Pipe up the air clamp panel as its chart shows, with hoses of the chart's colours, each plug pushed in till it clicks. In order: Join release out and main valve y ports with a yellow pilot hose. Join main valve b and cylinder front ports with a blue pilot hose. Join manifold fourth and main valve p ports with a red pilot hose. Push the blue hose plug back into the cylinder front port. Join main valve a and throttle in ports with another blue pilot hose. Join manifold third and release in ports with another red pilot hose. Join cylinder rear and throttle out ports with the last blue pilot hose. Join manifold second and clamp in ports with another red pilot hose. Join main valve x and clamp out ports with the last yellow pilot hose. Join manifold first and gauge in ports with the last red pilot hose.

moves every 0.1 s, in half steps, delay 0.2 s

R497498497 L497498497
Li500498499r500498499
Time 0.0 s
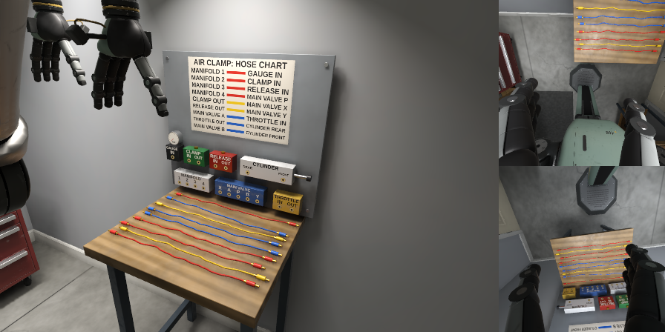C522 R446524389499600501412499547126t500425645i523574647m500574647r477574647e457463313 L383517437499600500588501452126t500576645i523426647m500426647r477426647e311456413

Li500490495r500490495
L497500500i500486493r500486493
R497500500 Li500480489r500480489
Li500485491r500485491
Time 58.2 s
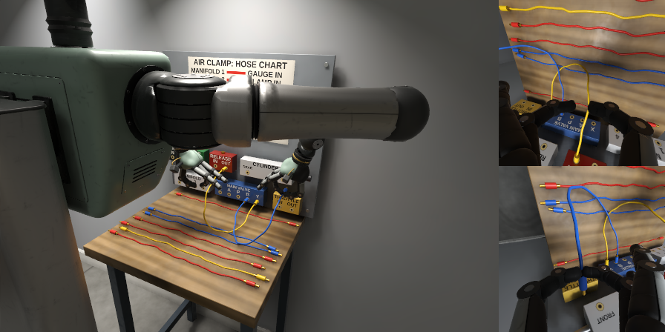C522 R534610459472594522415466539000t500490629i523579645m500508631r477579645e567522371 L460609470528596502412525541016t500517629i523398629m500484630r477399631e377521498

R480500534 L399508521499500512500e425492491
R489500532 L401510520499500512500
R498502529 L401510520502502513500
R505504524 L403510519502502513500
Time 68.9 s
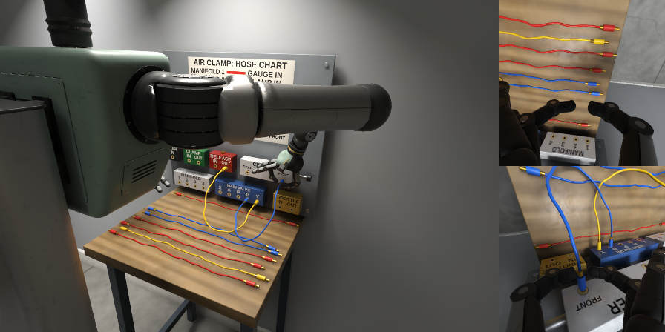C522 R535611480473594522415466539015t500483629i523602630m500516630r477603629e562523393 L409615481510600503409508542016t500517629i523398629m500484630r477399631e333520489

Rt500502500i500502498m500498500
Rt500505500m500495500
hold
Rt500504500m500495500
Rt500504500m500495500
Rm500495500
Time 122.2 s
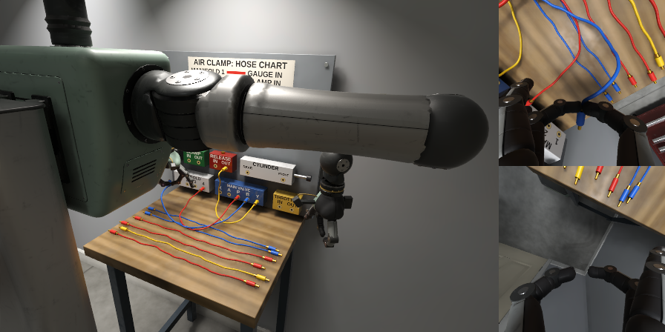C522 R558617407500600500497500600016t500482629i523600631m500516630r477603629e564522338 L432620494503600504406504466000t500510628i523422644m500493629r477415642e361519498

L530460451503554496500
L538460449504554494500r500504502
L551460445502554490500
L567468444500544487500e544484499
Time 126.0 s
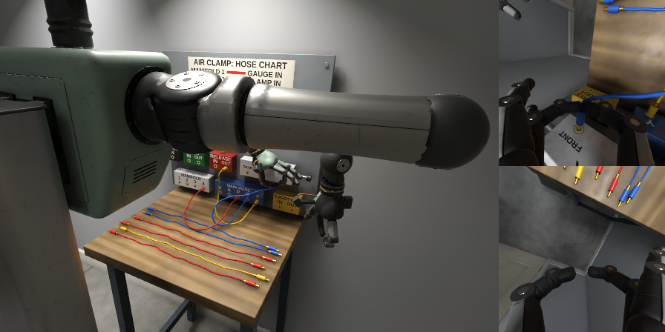C522 R558617407500600500497500600016t500482629i523600631m500516630r477603629e564522338 L536610477556582484426557535000t500510628i523423645m500493629r477421645e422531483

L502494513
L500490518
L499488521
L502488523t500482487i500499500m500528477r500501500
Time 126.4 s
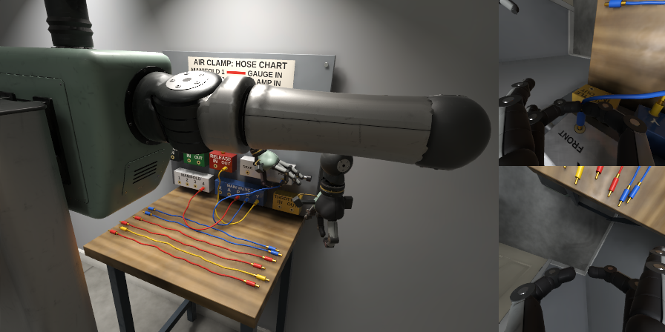C522 R558617407500600500497500600016t500482629i523600631m500516630r477603629e564522338 L537611478555582483426557535000t500509628i523423645m500493630r477421645e424531482

L505488524i500498500r500500499
L506486532
L508484540t500481486i500499500m500529475r500498499
L510484544
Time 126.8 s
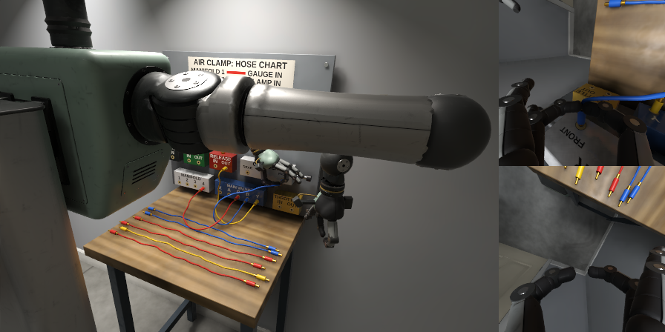C522 R558617407500600500497500600016t500482629i523600631m500516630r477603629e564522339 L537610479555582482426557535000t500510628i523421645m500493631r477422645e424530481

L511482548t500480484m500530473
L509480542
L506480541t500478483i500501500m500531471r500501501
L503486530
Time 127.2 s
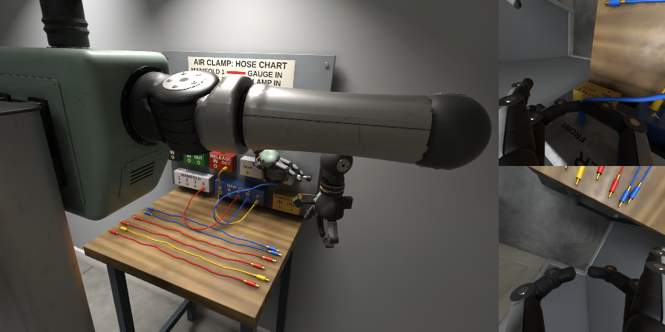C522 R557617406500600500497500600016t500482629i523600631m500516630r477603629e564522339 L538609481554582481426557535000t500510629i523420644m500493631r477420644e426530480

L499494516t500477481i500501500m500531469r500502501
L494498505e491494509
L490500498e490492507
L491498495
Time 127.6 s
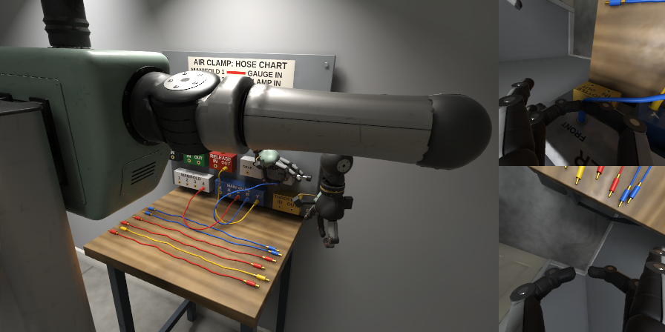C522 R558617407500600500497500600016t500482629i523600631m500516630r477603629e564522339 L537609481555582482426557535000t500510630i523422645m500494632r477421645e425530481

hold
hold
L493498499t500480484i500498499m500530473r500498499
Lt500490491i500490495m500517485r500488494
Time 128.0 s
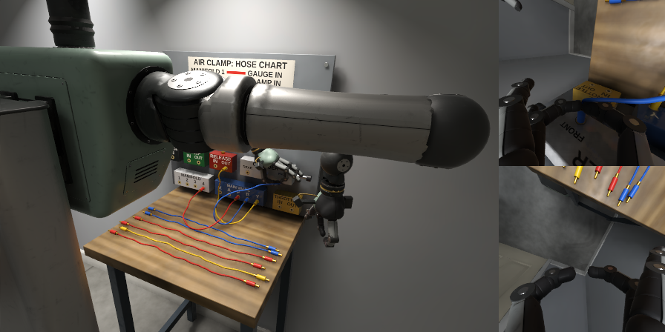C522 R558617407500600500496500600016t500482629i523600631m500516630r477603629e564522339 L537609481556582484426557535000t500510630i523422645m500493632r477422645e423529483

Lt500503498i500482490m500498496r500486492
Lt500508499i500483489m500491498r500483489
Lt500509500i500487491m500490499r500487491
Lt500507501i500491493r500489492
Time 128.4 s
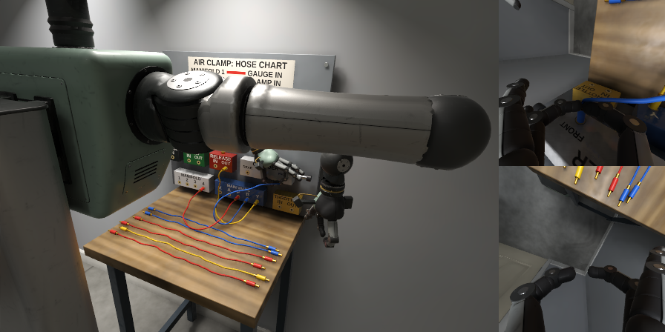C522 R558617407500600500497500600016t500482629i523600631m500516630r477603629e564522338 L537609481555582484426557535001t500511629i523412640m500492631r477413641e423529482

L497498499t500503500m500497501r500494495
L497496499
L490486502
L478472506t500499500m500501500r500498498
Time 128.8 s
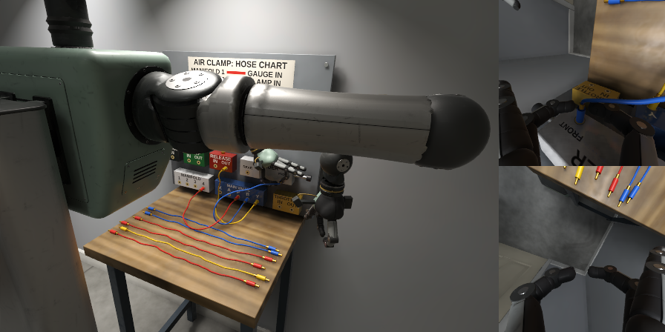C522 R558617407500600500497500600016t500482629i523600631m500516630r477603629e564522338 L537609481556582484426557535017t500518629i523398630m500483630r477399630e423529482

L468460508
L458454504
L441456488
L423462468r500497497
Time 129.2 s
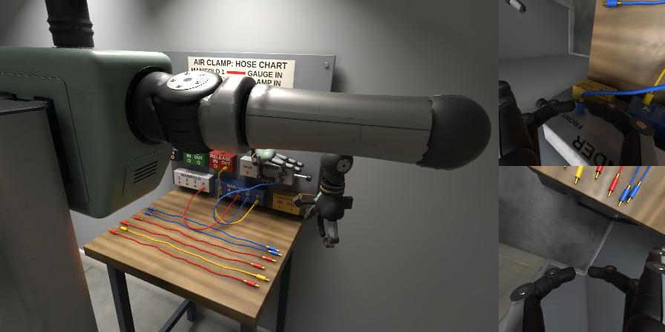C522 R558617407500600500497500600016t500482629i523600631m500516630r477603629e564522338 L533605482556582484426557535016t500518628i523398630m500484630r477399631e419526485

L411466460
L406472460500500504500e428478530
L401484467502500510500e439474520
Re502502504 L399496477506500517500e450470515
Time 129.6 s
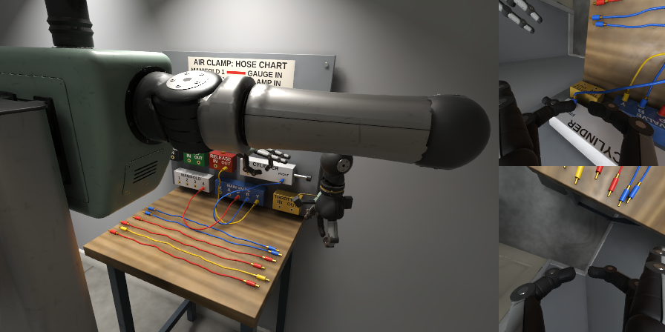C522 R558617407500600500497500600016t500482629i523600631m500516630r477603629e564522338 L518596477556581485426557535016t500517628i523398630m500484630r477399631e403522493

R495502503502496499500 L397508487508502523500e460470508
R488504508502490499500e503504512 L396514491511502524500e469472504
R482504517502484499500 L398512495511500524500
R474508521503478501500 L397514498509500524500
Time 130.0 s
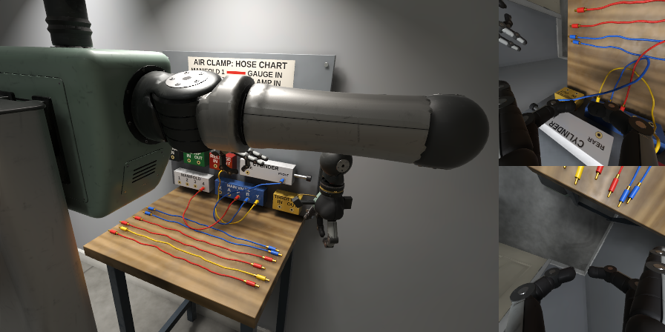C522 R557617407500600500495500600016t500482629i523600631m500516630r477603629e564523338 L497596472547588488420547537016t500517628i523398630m500484630r477399631e391516496

R467514524504472500500 L395518498508500523500
R464514530504468500500 L398518499509500518500
R463514533504466500500 L396522505505500511500e440496504
R463514533506466499500 L399524510e419504503
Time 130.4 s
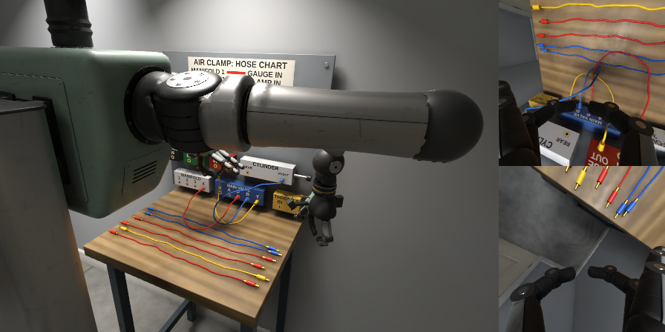C522 R553619412500600503480497598016t500482629i523600631m500516630r477603629e565521343 L475599472532595495414531540016t500517628i523398630m500484630r477399631e383512497

R463514533506466499500 L398528513497500499500
R463514533504464500500 L399530515496500495500
R463514533504464500500 L402534517
R463516533506466499500 L404538521
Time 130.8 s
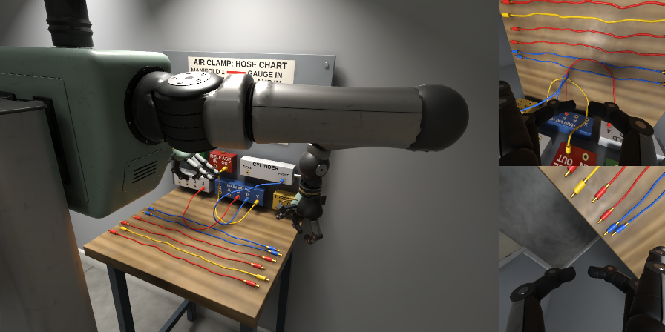C522 R545623419499600506455494589016t500482629i523600631m500516630r477603629e567520352 L453605474528596497413526541016t500517628i523398630m500484630r477399631e365513498

R463516533506466499500 L406542522501500502500e412524473
R464516532504466500500 L412544524503500505500e428516474
R464516532504464500500 L413548526504500509500e442514476
R465516534506464499500 L413550528506500513500
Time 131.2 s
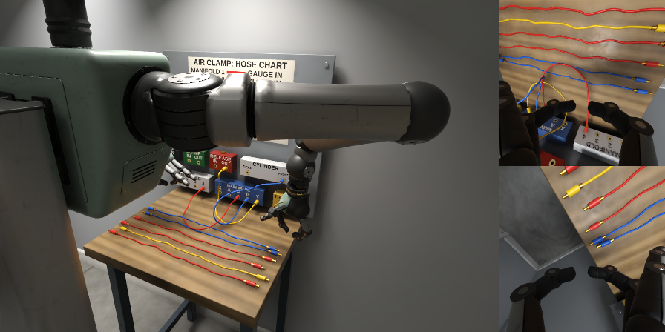C522 R537627427498600509434492574016t500482629i523600631m500516630r477603629e567520361 L432613478529596496413528541016t500517628i523398630m500484630r477399631e342519493

R466522531506466499500 L416552528507500514500
R468526531504470500500 L421552530507500514500
R475534523503476501500 L438556532506500513500
R483538515503484501500 L459558535507500510500
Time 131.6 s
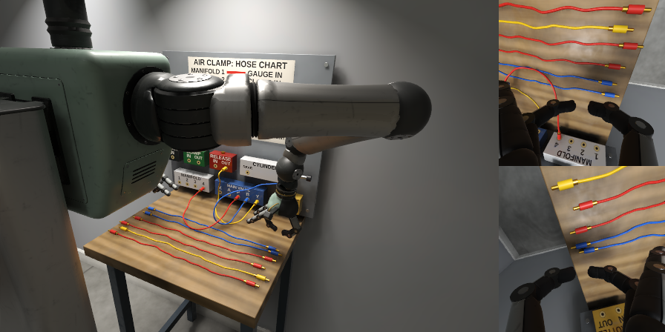C522 R530631434495599512416490554016t500482629i523600631m500516630r477603629e567521372 L414624485521598500411519542016t500517628i523398630m500484630r477399631e330523487

R492542506502492499500 L484556536
R497540499 L504552536502500504500e533516518
R499532498 L512542530
R499522498e500520500 L511530524
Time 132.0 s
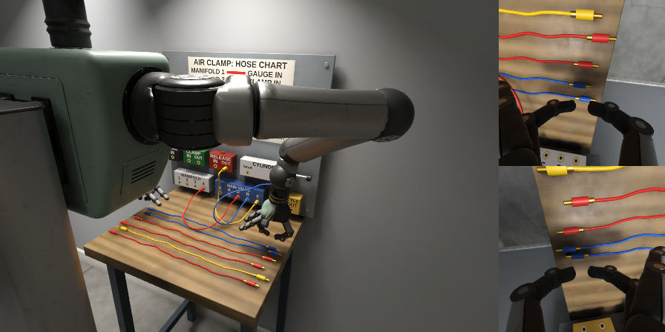C522 R526640438494599512410489542016t500482629i523600631m500516630r477603629e566525379 L404637493514599504410511542016t500517628i523398630m500484630r477399631e329528487

R499512498 L505516511
L501504502
hold
hold
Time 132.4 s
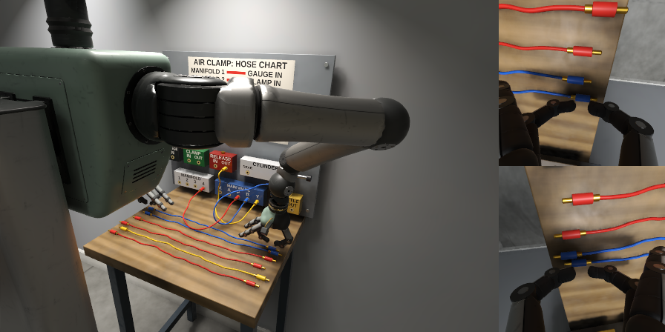C522 R526645438494599512410489542016t500482629i523600631m500516630r477603629e565529380 L407644498513599503410510542016t500517628i523398630m500484630r477399631e335530489

hold
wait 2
R501498497 L501498497
hold
hold
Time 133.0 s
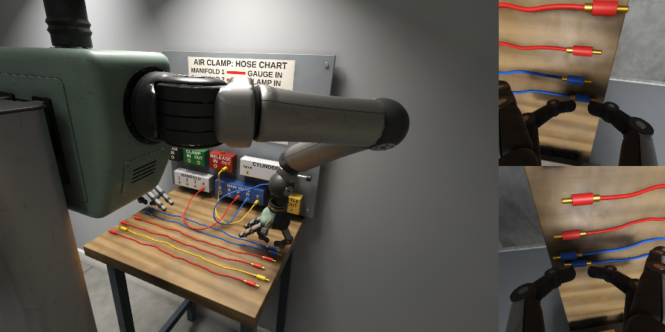C522 R526645438494599513410489542016t500482629i523600631m500516630r477603629e565529380 L406644498513599504410511542016t500517628i523398630m500484630r477399631e335530489

L499498498
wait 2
R499510498 L499510494
R497522499 L499522489
R496528497 L499526489
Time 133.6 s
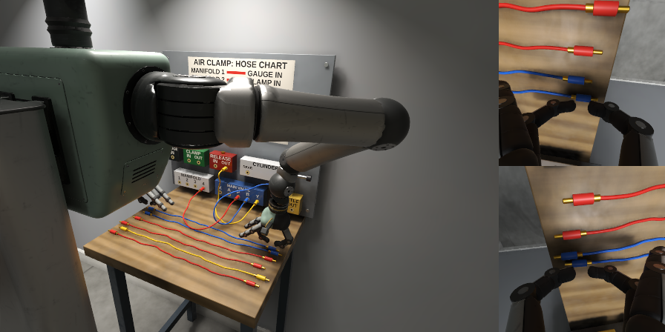C522 R526645438494599513410489542016t500482629i523600631m500516630r477603629e565529380 L407644498513599504410511542016t500517628i523398630m500484630r477399631e335530489

R497526499 L500524491
R497522499 L500522496
R499522498 L500520500
R504518509 L503512507
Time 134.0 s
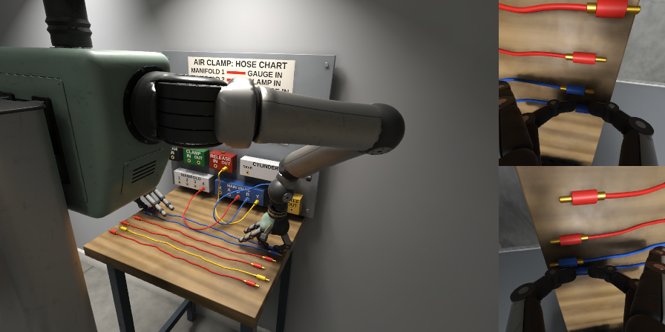C522 R526650438494599513410489542014t500484627i523600631m500516630r477603629e565532381 L407650496513599504410511542016t500517628i523398630m500484630r477399631e336533490

R508514523 L508504516
R512504530 L511500524t500501501
R514500531t500498502 L512500525
R514500529 L510500522t500502502
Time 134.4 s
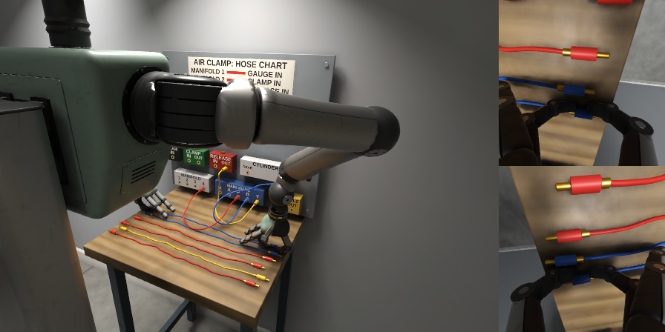C522 R527653441494599512410490542014t500484627i523600631m500516630r477603629e564534384 L408652499513599504410510542015t500516627i523398630m500484630r477399631e338535490

R511498524e496492520 L507496519
R509484514t500497503 L503484512
R504470503500502500500 L504470503500496500500t500502502
R497456499500518500500t500499501 L504458498500482500500t500500501
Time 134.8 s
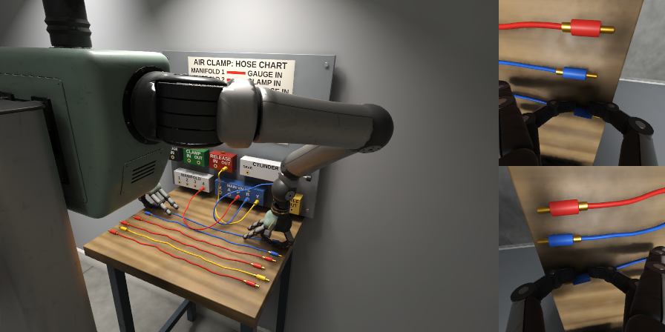C522 R530653447494599513410489542015t500483628i523600631m500516630r477603629e563533388 L410651503513599504410511542016t500517629i523398630m500484630r477399631e340535491

R494452501498538501500t500500499 L505454496498466501500t500499500e499478503
R493456503497556504500t500501499 L506456495498448501500t500499499e504480505
R494466505495568504500 L510464498496436500500
R495478504495574504500 L508478498494430501500
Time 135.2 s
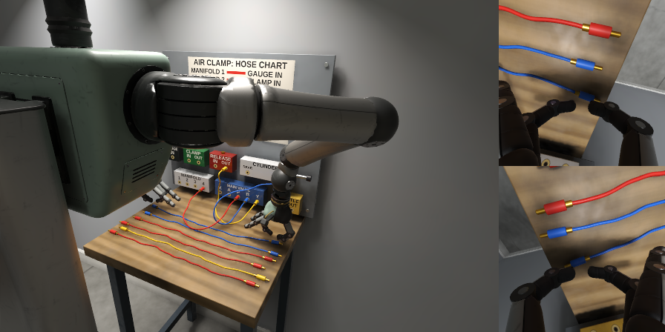C522 R529644448496599513420489559016t500482630i523600631m500516630r477603629e564530386 L411643503512599505404511525016t500518630i523398630m500484630r477399631e339531491

R495488504496574502500 L504488498495430503500
R498496501496574502500e495502518 L502496499496430502500
R499498498497572504500 L499498498496430502500
R499498498495572504500 L499500498496428500500e518508505
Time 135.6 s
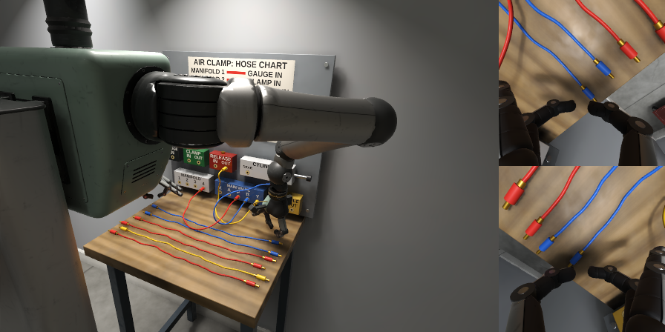C522 R529640449500599511462490592016t500482629i523600631m500516630r477603629e563530387 L412639503508599507404510474015t500517629i523398630m500484630r477399631e341531492

R499500498495572504500 L502500499496430500500
R501504502497572504500 L500502500496432502500
R501506502496566502500 L501506502496438502500
R501506502496552502500 L501506502498452501500
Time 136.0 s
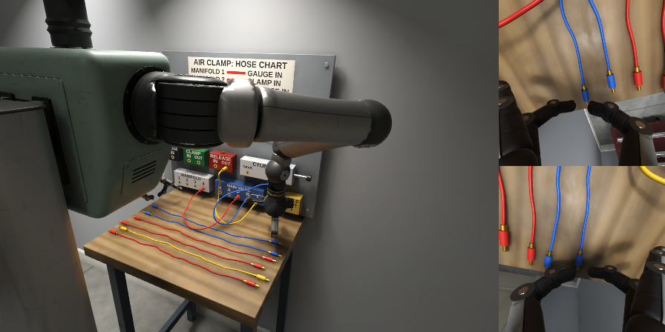C522 R529640449502600508515492599016t500482629i523600631m500516630r477603629e562531390 L413639504504600506430507429015t500517629i523398630m500484630r477399631e343533493

R499506503498534501500 L501506502498468501500
R498502501500520500500 L499504498497482499500
L499500498
hold
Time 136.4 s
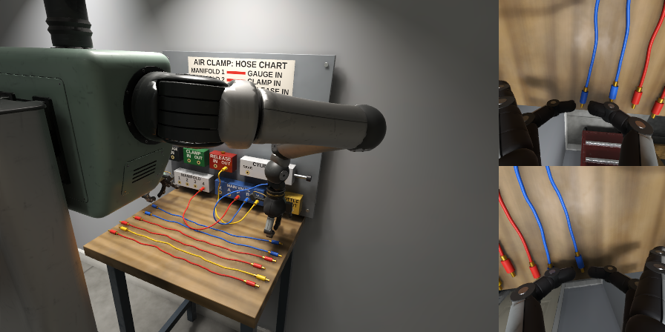C522 R529642450503600504548495588016t500482629i523600631m500516630r477603629e561534392 L413641504502600505456505410015t500517629i523398630m500484630r477399631e346535493

hold
hold
R497510499498494501500e496500511 L499508498503506501500
R496520500498488501500e495502513 L501520497503510501500
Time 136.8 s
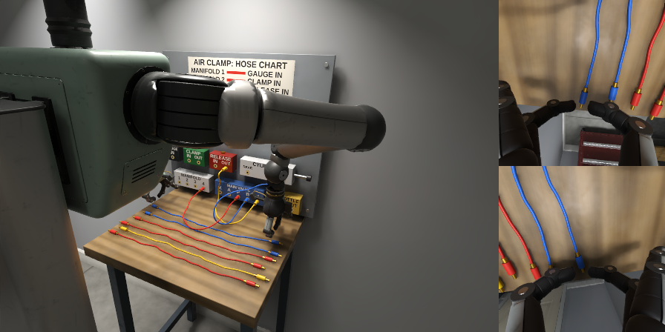C522 R529642450503600505549494587016t500482629i523600631m500516630r477603629e561534392 L413641504502600504457505410015t500517629i523398630m500484630r477399631e345536493

R494530501499482503500 L500532496500514500500
R491536500497480504500 L500536496499518498500e512512501
R491534500496482502500 L500532496502514499500
R495528498498486501500 L501526497502510499500
